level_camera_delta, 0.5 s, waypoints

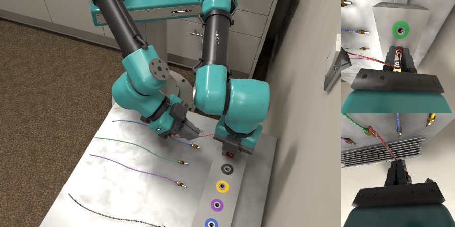R 56 650 409, 75 61 -27, 34 0 94, 1. L 159 662 368, 0 100 -5, 88 -3 -47, 18. Camera 739, 0 81 59, 100 -1 0

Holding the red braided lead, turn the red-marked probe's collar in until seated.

R500500500500500500502 L501501500499434503499
